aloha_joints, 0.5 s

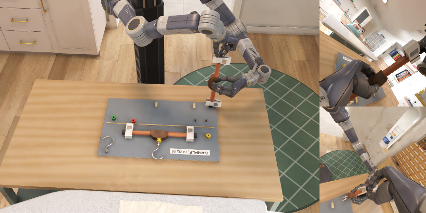R joints -9 99 -61 33 104 -98 -59, 524 82 348, -1 0 -100, -33 94 1, 17, tips 15 29 125, 24 62 126, 6 61 126, -10 40 66, -22 39 60. L joints 40 47 -58 51 131 -83 -8, 523 81 174, -52 -86 1, -86 52 -1, 16, tips 15 -30 124, 24 -62 125, 5 -61 125, -10 -43 55, -22 -42 50. Torso joints 588. Base. Camera 1444 -514 1266, -61 22 -76, 34 94 0
[0.697, 0.812, -1.012, 0.890, 2.287, -1.443, -0.142, 0.17, 0.015, -0.030, 0.124, 0.024, -0.062, 0.125, 0.005, -0.061, 0.125, -0.010, -0.043, 0.055, -0.022, -0.042, 0.050, -0.154, 1.735, -1.063, 0.573, 1.816, -1.711, -1.035, 0.17, 0.015, 0.029, 0.125, 0.024, 0.062, 0.126, 0.006, 0.061, 0.126, -0.010, 0.040, 0.066, -0.022, 0.039, 0.060, 0.588, 0.000, 0.000, 0.000]

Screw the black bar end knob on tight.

[0.915, 0.636, -1.078, 1.197, 2.160, -1.171, -0.047, 0.02, 0.016, -0.058, 0.113, 0.022, -0.048, 0.120, 0.005, -0.045, 0.117, -0.010, -0.044, 0.055, -0.021, -0.042, 0.050, 0.013, 1.711, -1.119, 0.948, 1.719, -1.470, -0.475, 0.00, 0.016, 0.044, 0.120, 0.023, 0.056, 0.123, 0.006, 0.056, 0.123, -0.010, 0.040, 0.060, -0.020, 0.040, 0.055, 0.589, 0.000, 0.000, 0.000]
